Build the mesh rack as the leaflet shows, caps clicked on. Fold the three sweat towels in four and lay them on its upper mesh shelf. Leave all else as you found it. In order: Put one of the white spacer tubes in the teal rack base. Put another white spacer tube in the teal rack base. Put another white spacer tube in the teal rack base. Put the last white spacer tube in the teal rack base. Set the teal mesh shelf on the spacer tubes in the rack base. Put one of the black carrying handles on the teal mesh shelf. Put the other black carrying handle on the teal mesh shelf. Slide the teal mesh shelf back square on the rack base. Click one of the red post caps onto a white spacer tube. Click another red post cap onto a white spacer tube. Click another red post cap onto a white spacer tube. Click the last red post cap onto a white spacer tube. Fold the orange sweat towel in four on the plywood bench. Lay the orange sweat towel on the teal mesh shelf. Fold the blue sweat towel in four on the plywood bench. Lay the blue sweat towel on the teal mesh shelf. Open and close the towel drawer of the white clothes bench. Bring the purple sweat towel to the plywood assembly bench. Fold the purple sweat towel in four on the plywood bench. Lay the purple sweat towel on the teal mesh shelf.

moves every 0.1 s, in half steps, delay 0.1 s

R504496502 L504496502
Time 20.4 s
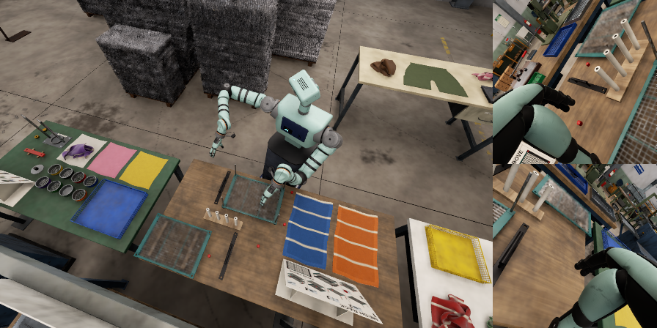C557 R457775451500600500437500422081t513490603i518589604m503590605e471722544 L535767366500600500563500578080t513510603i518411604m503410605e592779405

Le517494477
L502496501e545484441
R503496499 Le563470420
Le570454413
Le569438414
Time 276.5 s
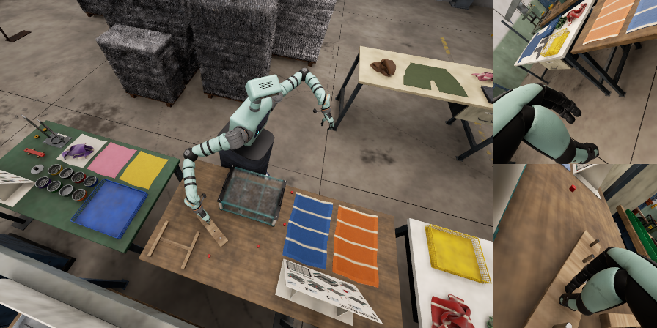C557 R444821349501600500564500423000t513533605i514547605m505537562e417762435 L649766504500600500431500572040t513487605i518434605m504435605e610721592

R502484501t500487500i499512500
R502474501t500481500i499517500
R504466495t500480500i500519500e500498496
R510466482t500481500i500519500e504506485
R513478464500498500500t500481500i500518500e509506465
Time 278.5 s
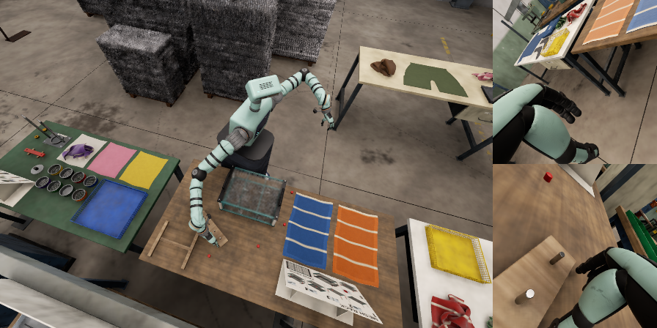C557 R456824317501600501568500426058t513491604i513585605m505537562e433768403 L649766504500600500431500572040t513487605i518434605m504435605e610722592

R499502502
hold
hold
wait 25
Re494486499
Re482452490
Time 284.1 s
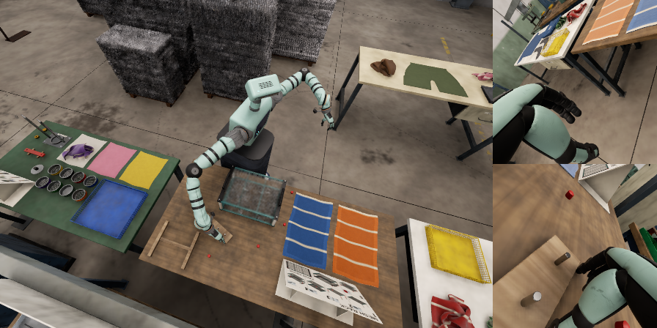C557 R465825322499600500578500437058t513491603i513585605m505537562e432740393 L649766504500600500431500572040t513487605i518434605m504435605e610721592

R519496512501490498500
R518494514501490498500
R516496513498490499500e495510507
R516496513498490499500e495514507
R518496514500490500500e499508502
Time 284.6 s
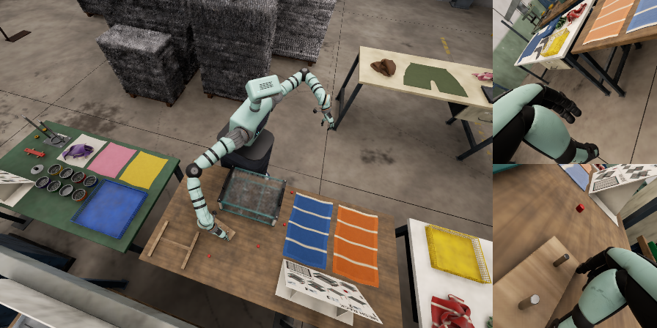C557 R470825325500600499583500445058t513491603i513586605m505537562e431742394 L649766504500600500431500572040t513487605i518434605m504435605e610722592

R516496513500490500500e499506502
R513498514500490500500e496508505
R512498512500492500500e498514506
R511496509500494500500
R508494508500496500500
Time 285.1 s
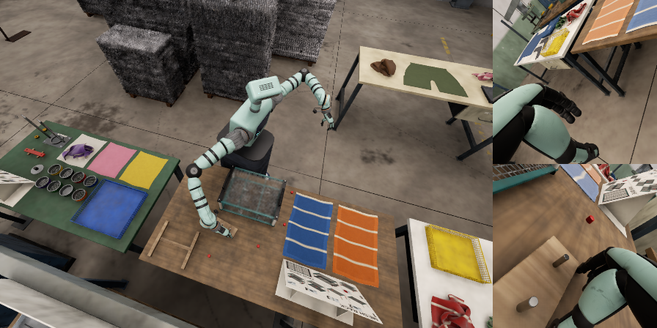C557 R474825328500600499588500452058t513491603i513586605m505537562e430745396 L649766504500600500431500572040t513487605i518434605m504435605e611722592

hold
R498496504500498500500
R499496502
hold
hold
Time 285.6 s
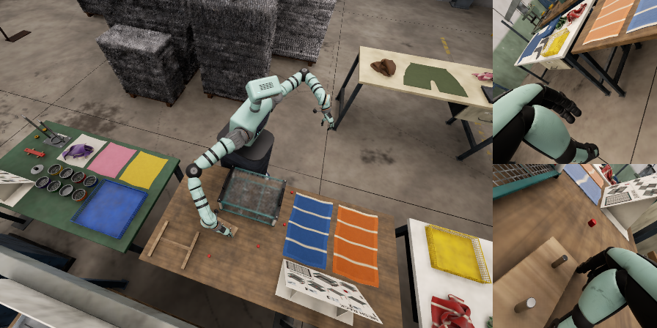C557 R475825328499600500589500454058t513491603i513586605m505537562e430745396 L649766504500600500431500572040t513487605i518434605m504435605e610722592

R502496505
R504496506500498500500
R507496509500494500500
R510496511500492500500
R512496514500492500500
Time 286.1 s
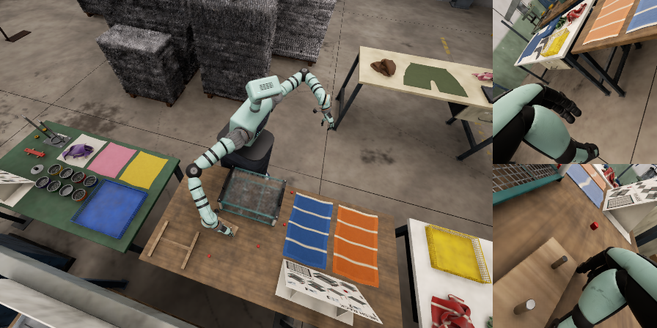C557 R476825330499600500590500457058t513491603i513586605m505537562e430745396 L649766504500600500431500572040t513487605i518434605m504435605e610722592

R513496514501492498500
R512498514501492498500
R512498514500490500500
R511496516500490500500
R511496516500492500500
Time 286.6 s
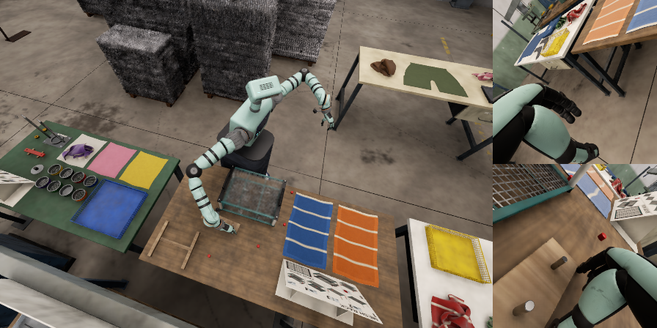C557 R480825333500600500594500465058t513491603i513586605m505537562e430746396 L649766504500600500431500572040t513487605i518434605m504435605e610722592

R510496513500494500500
R509496510500494500500
R505498509
R504498506500498500500
hold
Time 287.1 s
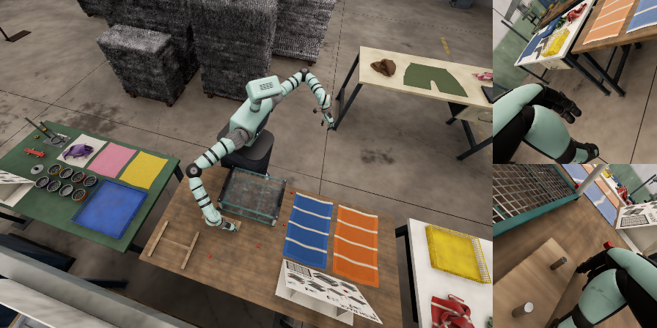C557 R482825335500600500595500469058t513491603i513586605m505537562e430746396 L649766504500600500431500572040t513487605i518434605m504435605e610722592

hold
hold
R495486491t500509501i500494501
R490478478500502500500t500515501i500489501
R481474468498510499500t500514501i500489500
R475470463498520499500t500512500
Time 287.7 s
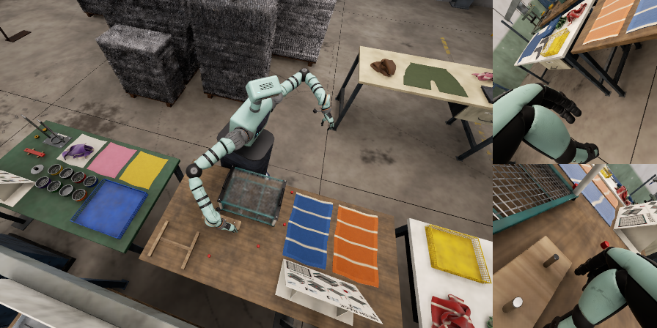C557 R482823333500600500595500469048t513498605i513580606m505537562e431745395 L649766504500600500431500572040t513487605i518434605m504435605e610722592

R471472466500526500500t500512500i500494499e499492502
R470476469500528500500t500511500i500490500
R469478471500530500500t500504500i500489500
R469478471498530499500t500502500i500495500
R471478472497530501500t500502500i500496500
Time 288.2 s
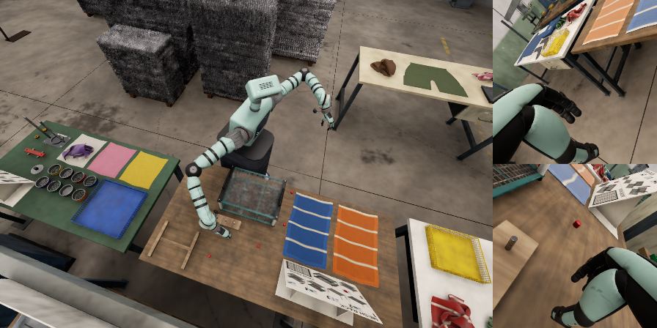C557 R474817323500600500585500447024t513515605i513565606m505537562e430742395 L649766504500600500431500572040t513487605i518434605m504435605e610722592

R471480472499530502500t500502499i500496499e500486500
R470482469500528500500t500501500i500498500
R468484469500528500500t500502500i500497500
R466490463500530500500t500506499i501494499m500500498
R465498459498530499500t500501500i500501500m500500501
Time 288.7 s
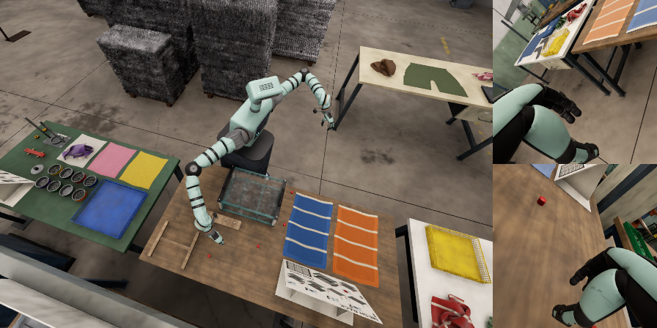C557 R466812314500600500567500426020t513516605i513561605m505537562e431738394 L649766504500600500431500572040t513487605i518434605m504435605e610722592

R467500455497530501500i500502500m500500501
R467500455499530502500
R467500455500530500500
R466502457497528501500
R471514466497524501500
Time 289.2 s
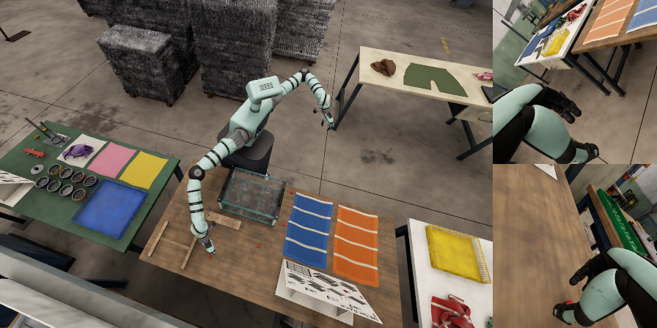C557 R456813302501600500543500410019t513518604i513561605m505537563e437740388 L649766504500600500431500572040t513487605i518434605m504435605e610722592

R482524477499516502500
R490524487499508502500
R497518497
R499508502
R498500504500500500500
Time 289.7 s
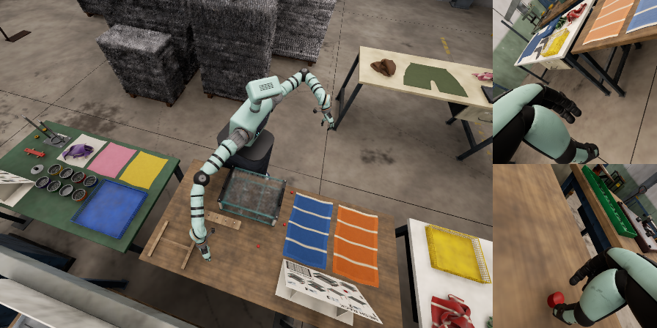C557 R452819295500600500531500405019t513518604i513561605m505537563e442747384 L649766504500600500431500572040t513487605i518434605m504435605e610722592

hold
hold
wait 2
R501500503t500501500
R501504503t500506499i500495499m500500499
R499508502t500502500i500499500m500500499
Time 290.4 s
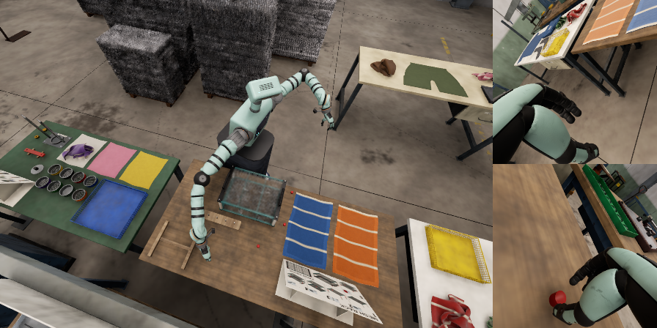C557 R452820296500600500531500405019t513518604i513561605m505537563e443748384 L649766504500600500431500572040t513487605i518434605m504435605e610722592

R499512502t500502500i500498500
R499514502t500505499i500495499m500500499
R498512504t499500500i500501500m500500501
R498506504t500504500i500497500m500500499
R499502502t500497501i500502501m500500501
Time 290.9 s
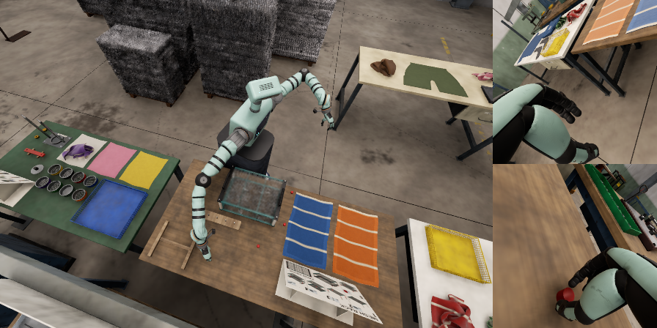C557 R452824296500600500531500405011t513523604i513557604m505536561e444752384 L649766504500600500431500572040t513487605i518434605m504435605e610722592

hold
hold
hold
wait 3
R498494504
hold
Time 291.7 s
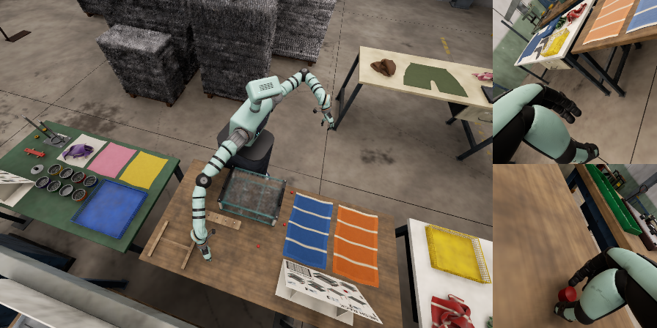C557 R452825296500600500531500405015t513520605i513559605m505536562e444753384 L649766504500600500431500572040t513487605i518434605m504435605e610722592

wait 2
Rt500506500i500495500
hold
Rt500506500i500495500
Rt500506500i500495500
Rt500505500i500495500
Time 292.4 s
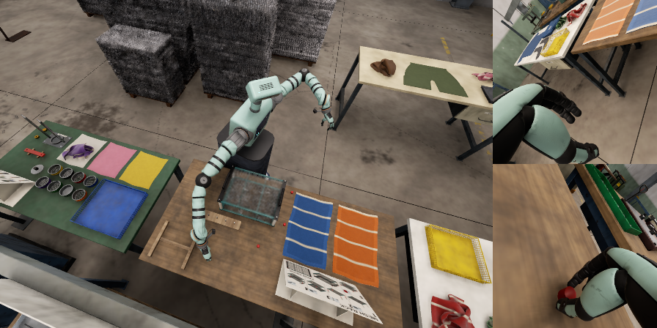C557 R452825296500600500531500405008t513525605i513555606m505536562e444752384 L649766504500600500431500572040t513487605i518434605m504435605e610722592

Rt500503499i500496499
Rt501507497i501493497m500500498
Rt501510496i502490496m500500497
Ri501491497
Rt501510497i501490497m500500497
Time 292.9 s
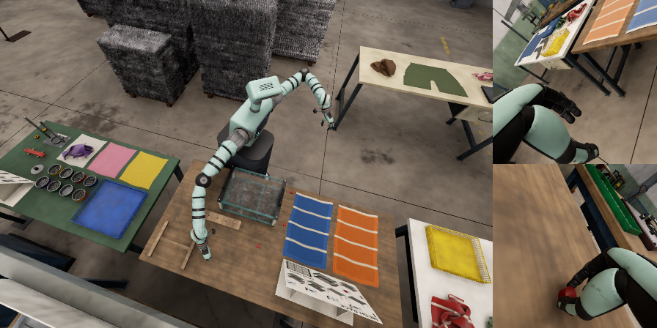C557 R452825296500600500531500405005t513527604i514552605m505537560e444752384 L649766504500600500431500572040t513487605i518434605m504435605e610722592

Rm500500497
Rt500507498i501493498
Rt500504499i501496499m500500497
R501488503
R500476504m500500499
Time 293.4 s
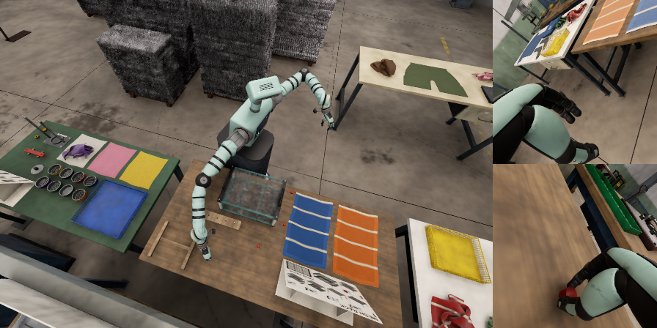C557 R452825296500600500531500405005t513527604i513553605m505537556e444752384 L649766504500600500431500572040t513487605i518434605m504435605e610722592

R499456508m500500501
R500438515
R502428527500498500500
R506430542500494500500t500506499i500494499
R509436554501490498500t500507498i500493498
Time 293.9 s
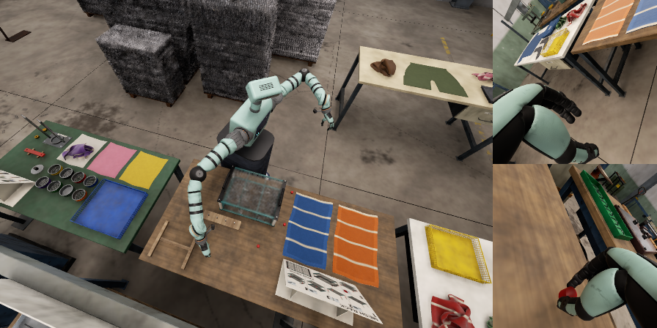C557 R452811300499600500532500405005t513527604i513553605m505537556e439738387 L649766504500600500431500573040t513487605i518434605m504435605e610722592

R509440560501488498500t500508498i501492498m500501499e452458551
R508442562501488498500t500509498i501491498m500501498e441492566
R504440561501490498500t501509497i502490497e441516572
R502438562500490500500t501510497m500500498e446530570
R504440563500490500500m500500498e455528570
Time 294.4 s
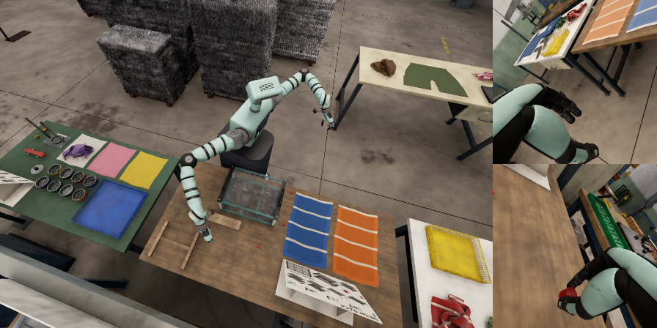C557 R455795316500600500541500409005t513528604i513552605m505538555e425729401 L649766504500600500431500572040t513487605i518434605m504435605e610722592

R504442563501490498500e465528561
R505444563501490498500e471528557
R508452569500490500500e476528557
R510462574500490500500e480534557
R513470577503490499500e483540556
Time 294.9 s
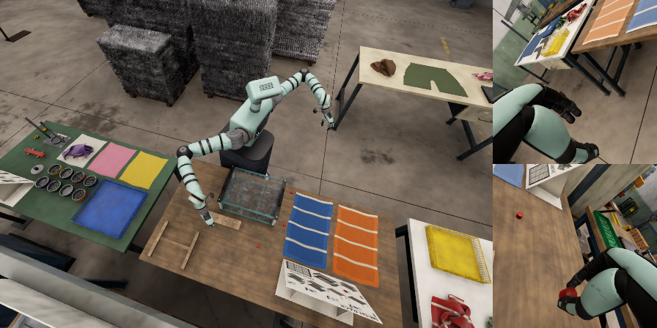C557 R457781334499600499550499413005t513528604i514552605m505538553e416735419 L649766504500600500431500572040t513487605i518434605m504435605e610722592

R514476580503490499500e487546555
R514480580501490498500e492546553
R516482579501492498500e498550551
R516484579503492499500e501550548
R515488581503492499500e503550549
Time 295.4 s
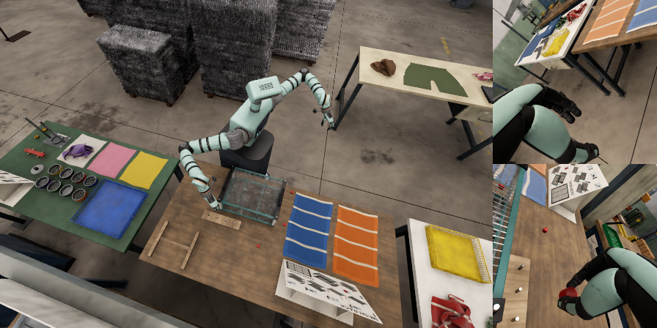C557 R462775356499600499557499418005t513528604i514552605m505538553e413747434 L649766504500600500431500572040t513487605i518434605m504435605e610722592

R514500569503492499500e508550543
R510520552503494499500e517562531
R507528534e518560523
R505522518e517544512
R501516507t501507498i500493498
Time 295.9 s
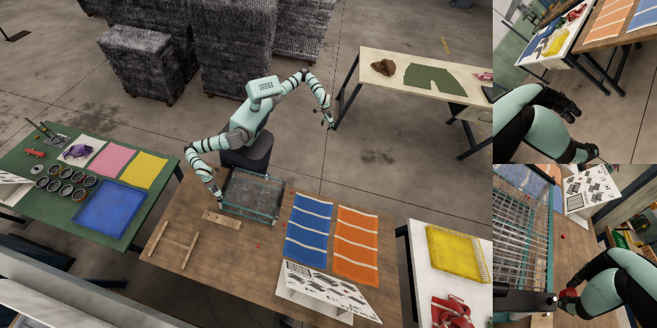C557 R465778370500600499561500421005t513528604i514552605m505538553e416762445 L649766504500600500431500572040t513487605i518434605m504435605e610722592

Rt501504499i500496499m500500501
Rm500500502
Rm500499503
hold
R500498500
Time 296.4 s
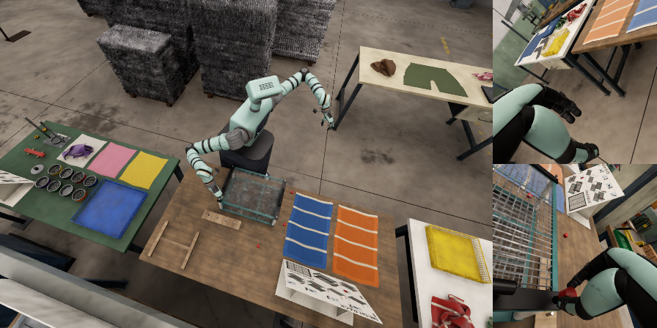C557 R465780371500600500561500421005t513527604i513553605m505537555e417765446 L649766504500600500431500572040t513487605i518434605m504435605e610722592

hold
R499500497
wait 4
R499498502
R499500502
R499502502
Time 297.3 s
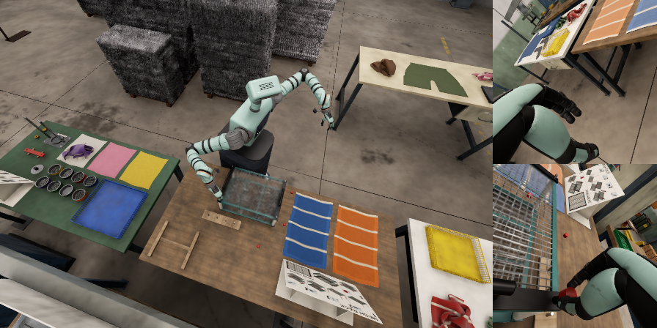C557 R465780370500600500561500421005t513527604i513553605m505536556e417765446 L649766504500600500431500572040t513487605i518434605m504435605e610722592

R502504501
R502504501
R499504502
R497504501
R497504501
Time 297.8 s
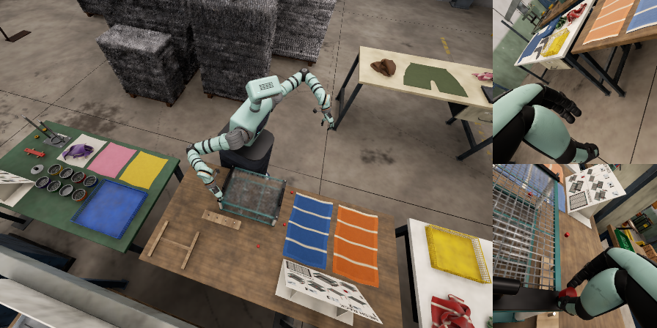C557 R465782371500600500561500421005t513527604i513553605m505536556e418767446 L649766504500600500431500572040t513487605i518434605m504435605e610722592

R500504500
R500504500
R499504502
R497504501
R497504501
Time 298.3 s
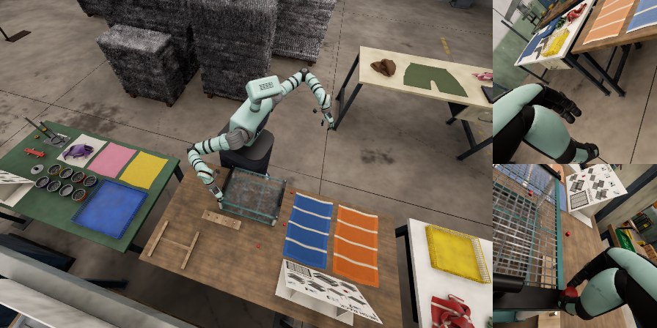C557 R465784371500600500561500421005t513527604i513553605m505536556e418768447 L649766504500600500431500572040t513487605i518434605m504435605e610722592

R499502502
R499502502
hold
R498500499t499503499i501495498m500500501
R498500499
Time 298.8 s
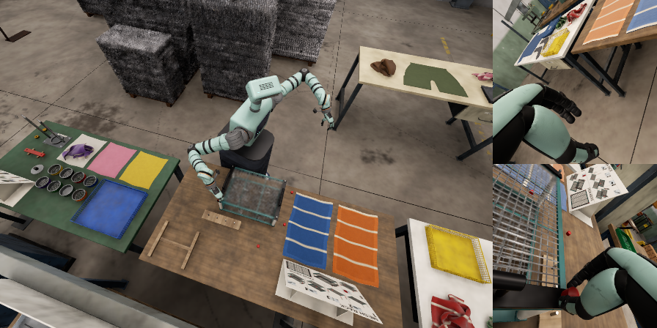C557 R465785371500600500561500421004t513528604i513553605m505536556e419769447 L649766504500600500431500572040t513487605i518434605m504435605e610722592

hold
Ri500496499
Rt500504499
hold
Rt500502500i500498500
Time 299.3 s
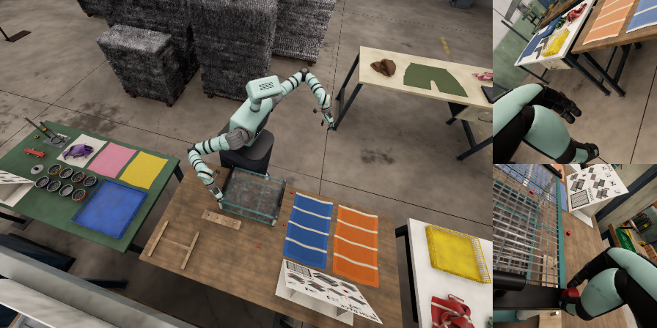C557 R465785370500600500561500421004t512528604i513552605m505536557e419769447 L649766504500600500431500572040t513487605i518434605m504435605e610722592

Rt500499500i501500500
Ri500501500
Rt500498500i500501500
Rt500497500i500502500
Rt500497500i500503500
R499498502t500494500i500505500m500500502
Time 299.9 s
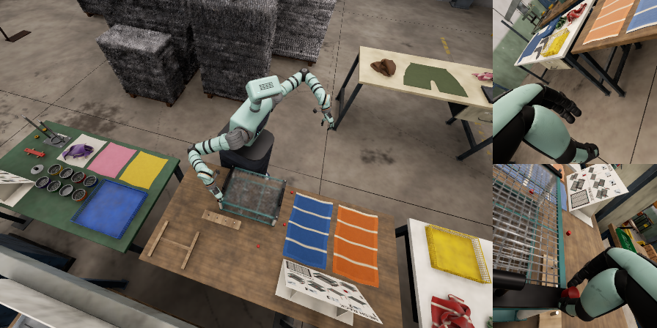C557 R465785370500600500561500421007t512526604i513554605m505536557e419769447 L649766504500600500431500572040t513487605i518434605m504435605e610722592

Rm500499503
Rt500496500m500500504
Rm500500504
hold
hold
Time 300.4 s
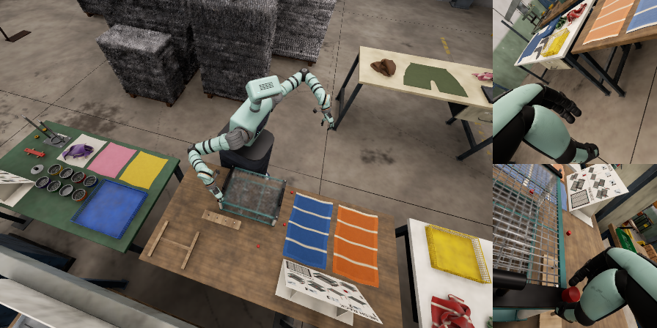C557 R465785371500600500561500421015t512520604i513559605m505536561e419769447 L649766504500600500431500572040t513487605i518434605m504435605e610722592

hold
R500494500
R500488500
R497480501
R497476501
R495478507
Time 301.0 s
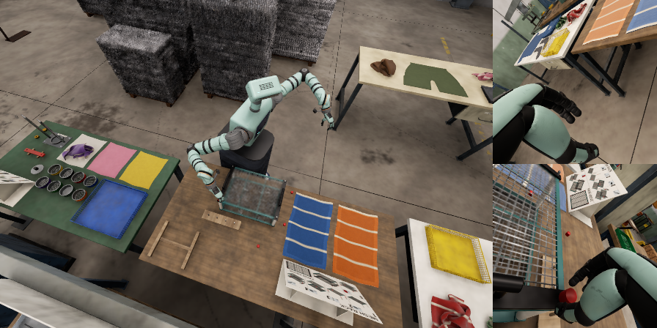C557 R465783371500600500561500421015t512520604i513559605m505536562e418767447 L649766504500600500431500572040t513487605i518434605m504435605e610722592

R488484512e500500511
R486490513e505512513
R486496512e505512513
R490498509e507516509
R493498506e507516503
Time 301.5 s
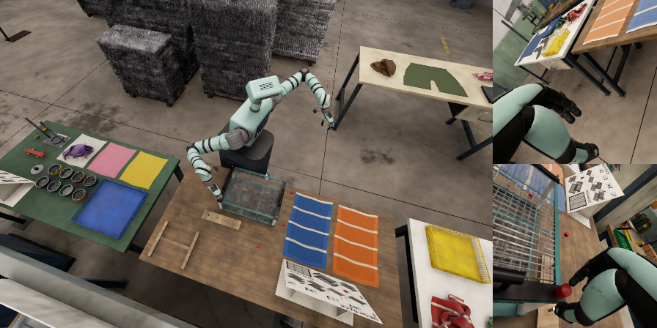C557 R463780373500600500561500421015t512520604i513559605m505536562e418767449 L649766504500600500431500572040t513487605i518434605m504435605e610722592

Re504508502
hold
hold
hold
R500498500
R500502500
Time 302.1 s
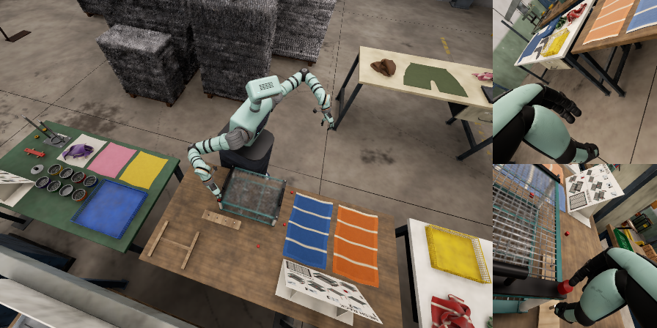C557 R462780374500600500561500421015t512520604i513559605m505536562e419769449 L649766504500600500431500572040t513487605i518434605m504435605e610722592

R500504500
R497502501
R497502501
Ri499500500
R498504499
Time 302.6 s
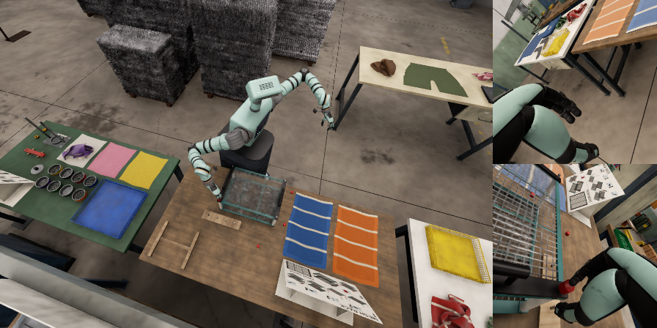C557 R462781374500600500561500421016t512520604i513560605m505536562e419770450 L649766504500600500431500572040t513487605i518434605m504435605e610722592

R498506499
hold
R496508498
R496510498
R496510498i500501501
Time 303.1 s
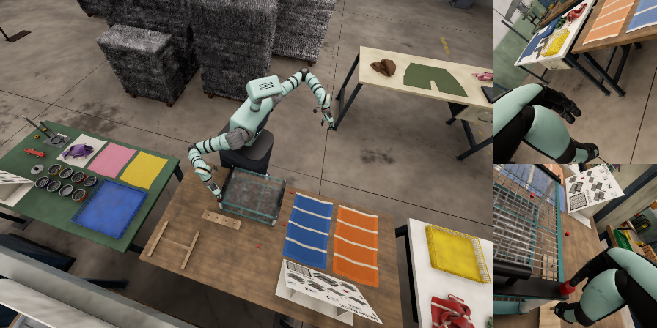C557 R462781374500600499561499421016t512520604i512559605m506536562e420770450 L649766505500600500431500572040t513487605i518434605m504435605e610722592

R496512498
R496514498502500501500
hold
R495514496
R495516496
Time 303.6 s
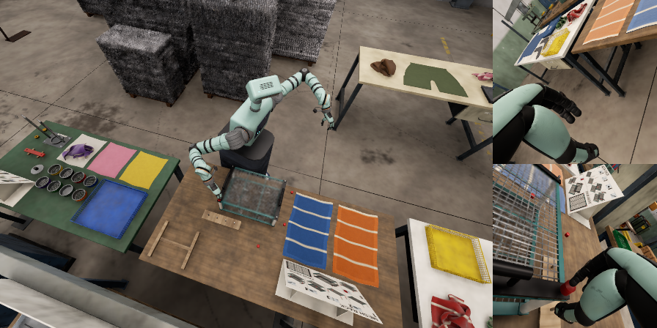C557 R463781374501600498561498421016t512520604i513560605m506536562e420771450 L649766505500600500431500572040t513487605i518434605m504435605e610722592

R494518498i500501501
hold
R495500496502500501500
hold
hold
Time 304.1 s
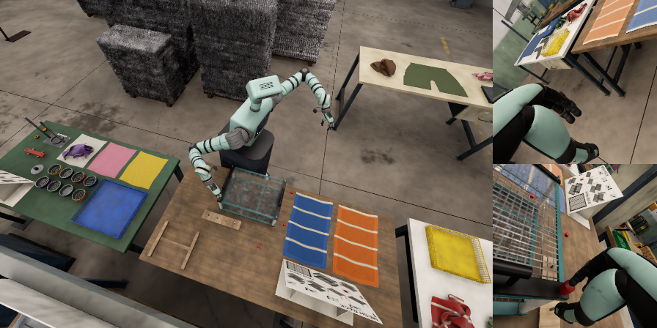C557 R462781374501600498561498421016t512520604i513560606m506536562e420771450 L649766505500600500431500573040t513487605i518434605m504435605e611722592

hold
hold
hold
Ri500500499
R496500498504500502500
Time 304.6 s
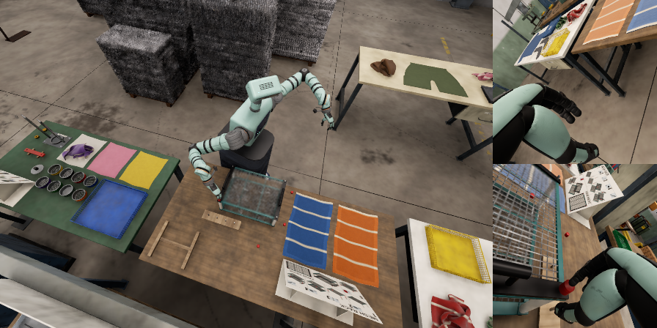C557 R462781374501600498561498421016t512520604i513560606m506536562e420771450 L649766505500600500431500572040t513487605i518434605m504435605e610722592

R496498498505500504500
hold
R493496501502500501500
R490498502
R493500501
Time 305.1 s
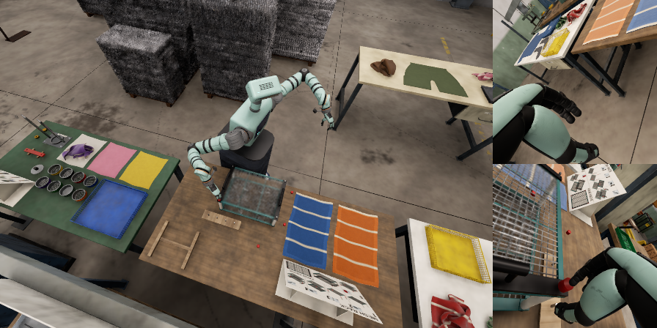C557 R461781374499600501561501421016t512520604i513560605m506536562e419769450 L649766504500600500431500572040t513487605i518434605m504435605e610722592

R497502501
hold
R500504500
R498506499
R498506499
